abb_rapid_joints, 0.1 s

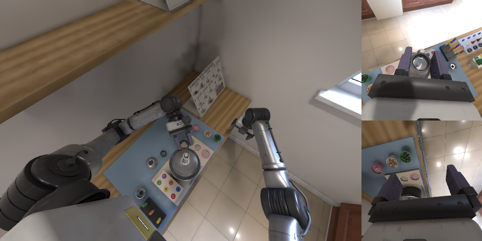R joints 58 5 -58 57 49 -93 41, 628 -45 1030, 0 0 -100, 0 -100 0, 94. L joints 21 34 -23 123 107 -95 123, 332 124 1177, -44 -77 -46, -87 50 0, 40. Torso joints 613. Base. Camera 209 41 1663, 36 30 -88, 64 -77 0
T_ROB_R: MoveAbsJ [58.2,5.3,-58.4,56.9,48.6,-93.0,41.3], vmax, fine, tool0;
T_ROB_R: g_MoveTo 94.0;
T_ROB_L: MoveAbsJ [20.7,33.8,-22.5,122.6,107.1,-94.8,123.5], vmax, fine, tool0;
T_ROB_L: g_MoveTo 39.6;
Set_torso [612.7];
Set_base [0.0,0.0,0.0];

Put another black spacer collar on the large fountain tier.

T_ROB_L: MoveAbsJ [21.0,31.5,-25.9,125.2,105.6,-94.0,125.7], vmax, fine, tool0;
T_ROB_L: g_MoveTo 30.1;
Set_base [-0.2,0.0,0.0];
